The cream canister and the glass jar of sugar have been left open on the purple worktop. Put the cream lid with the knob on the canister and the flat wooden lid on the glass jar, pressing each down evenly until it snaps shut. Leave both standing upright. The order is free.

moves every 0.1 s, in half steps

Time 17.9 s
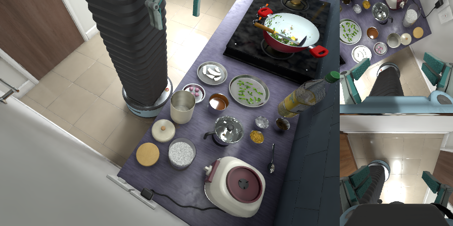C564 R295604417500600500414500550120e337565455 L504572355506596472416490446120e545541404

hold
L498500495499500502500
L495500478493502505500e495514491
L490502446486506511500e492536485
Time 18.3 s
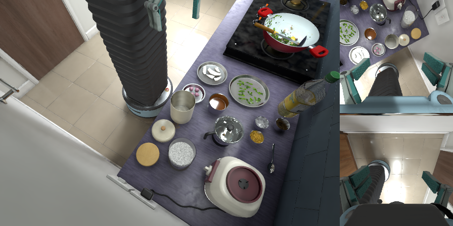C564 R295604417500600500414500550120e337565455 L504572352503595469416486448120e545542403

L486504413479508516500e484558477
L485508384469508518500e470572466
L484516362463508518500
L485528351462506510500
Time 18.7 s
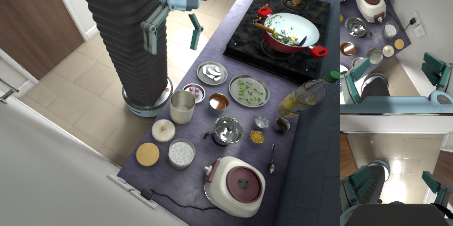C564 R295604417500600500414500550120e337565455 L501575326487587452416465459120e538557396

L484544353462506502500
L475564362465508490500
L461580382473510478500
L443592406480514468500
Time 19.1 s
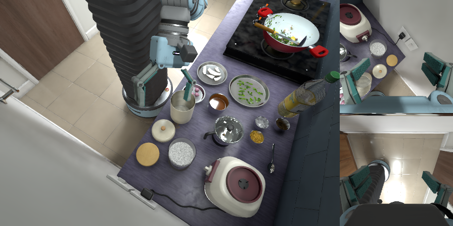C564 R295604417500600500414500550120e337565455 L496589300487578439412463471120e516575385

L426592433485518462500
L413582454489522459500
L411566473494526462500
L419550488496524467500
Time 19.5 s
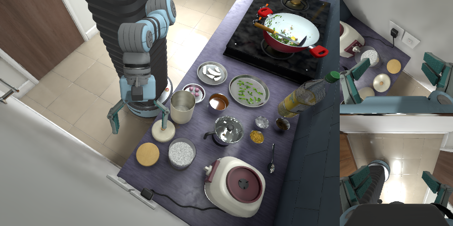C564 R294604417500600500414500550120e337565455 L476608289498578437401491492120e492582381

L440532496496518476500
L467514500498510486500
L488504501498504495500
hold
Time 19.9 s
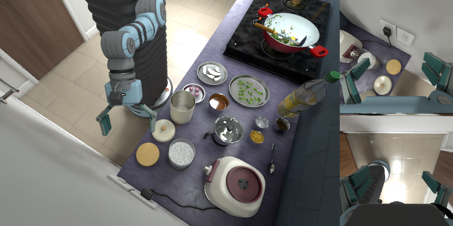C564 R294604417500600500414500550120e337565455 L470611289502577436400501498120e484583381

hold
hold
hold
R499508502e500508500 L498508499e500508500
R499520502e500522500 L500520500e500520500
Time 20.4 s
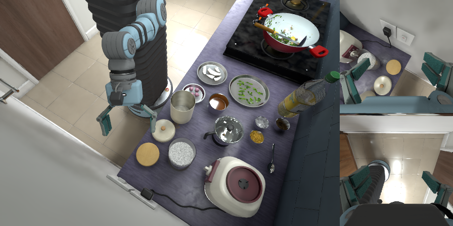C564 R295604417500600500414500550120e337566455 L470612288501577436400500498120e484583382

R500534500e500536500 L500534500e502536501
R500544500e500544500 L500542500e502544501
R500552500e502550501 L500552500e501548503
R500548500e500546500 L500550500e502546501
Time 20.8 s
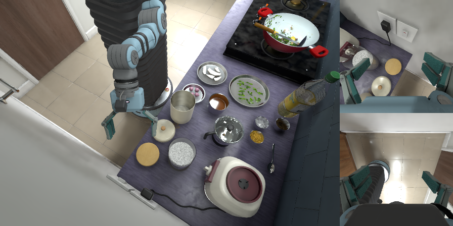C564 R294614417500600500414500550120e337575455 L470622288501577436400500498120e484592382

R502546501e500546500 L500548500e502546501
R502542501e500544500 L500540500e500544500
R500540500e500542500 L500538500e500542500
R500544500e500542500 L500542500e502544501
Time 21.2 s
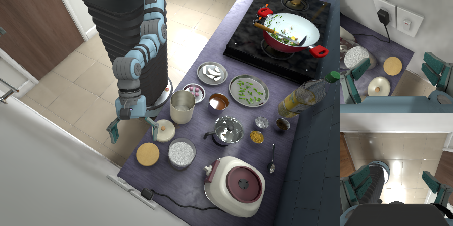C564 R295624417500600500414500550120e337585455 L470632288501577436400500498120e484602382

R500542500e500544500 L500542500e502544501
R500542500e500544500 L500542500e502544501
R500542500e500542500 L500542500e502544501
R500542500e500544500 L499542502e502544501
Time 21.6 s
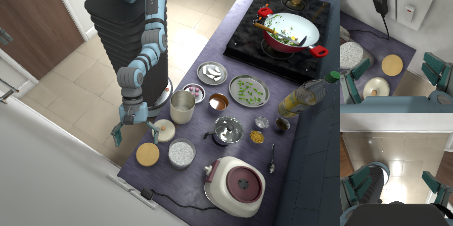C564 R295632417500600500414500550120e337594455 L470640288501577436400500498120e484612382

R500538500e500542500 L499538502e502542501
R499534502e500538500 L500534500e501540498
R501524503e498530499 L500524500e501532498
R502510501 L500510500
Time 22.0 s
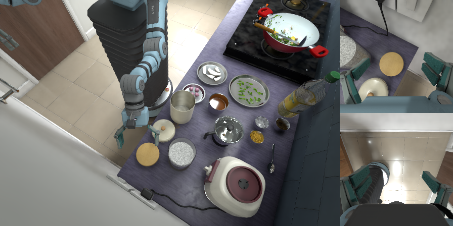C564 R295641417500600500414500550120e337603455 L470649288501577436400500498120e484620382

hold
R500500500 L502500501
hold
hold
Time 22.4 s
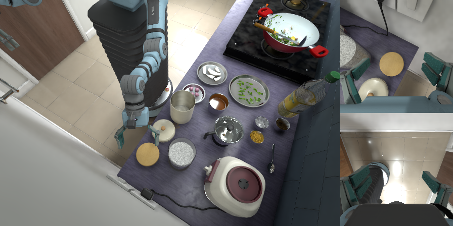C564 R295641417500600500414500550120e337603455 L470649288501577436400500498120e484621382

hold
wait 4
L503514499
L506530496
L512544494
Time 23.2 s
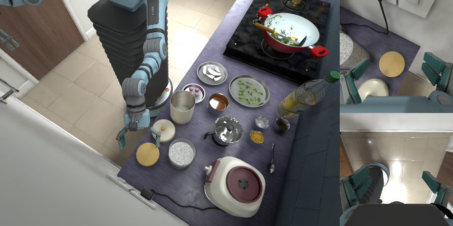C564 R295641417500600500414500550120e337603455 L471652288501577436400500498120e484621382

L516556494
L518564495
L518566495
L512562497
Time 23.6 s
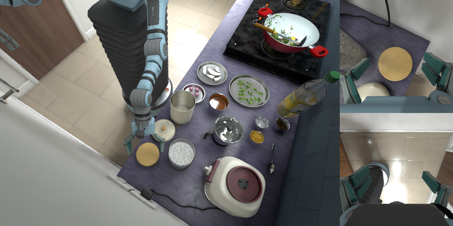C564 R295641417500600500414500550120e337603455 L474666286501577436400500498120e485622382

L505548498
L502536501
L501524503
L502512501
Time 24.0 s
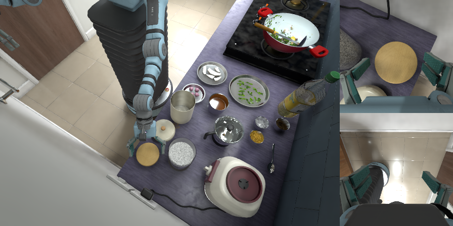C564 R295641417500600500414500550120e337603455 L475674286501577436400500498120e483622382

hold
hold
L500500500500500500465
hold
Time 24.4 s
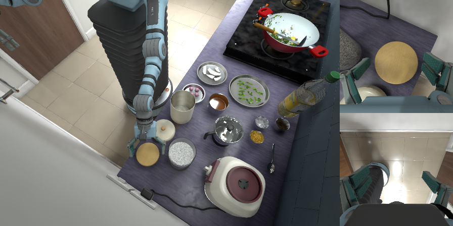C564 R295641417500600500414500550120e337603455 L475674286501577436400500498115e483621382

hold
hold
hold
hold
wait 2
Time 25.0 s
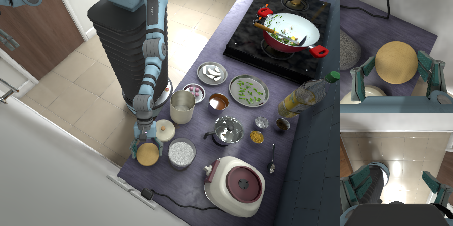C564 R295641417500600500414500550120e337603455 L475674286501577436400500498098e483621382

L500484500
L501468503
L503450504500498500500
L502434505500494500500
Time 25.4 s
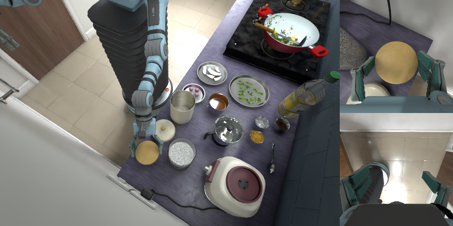C564 R295641417500600500414500550120e337603455 L475668287502577436400500498098e485623383

L502416505500492500500
L501404507500490500500
L503400508502488501500
L505398507502486501500
